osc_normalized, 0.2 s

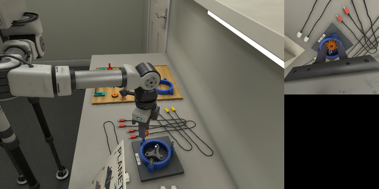R 664 -300 114, 0 1 -100, 46 89 0, 32. Base. Camera 587 -802 641, 11 80 -59, 99 -12 2

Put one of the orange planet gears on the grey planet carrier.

[0.038, -0.172, -0.114, -0.001, -0.001, 0.062, 0.52, 0.000, 0.000, 0.000]
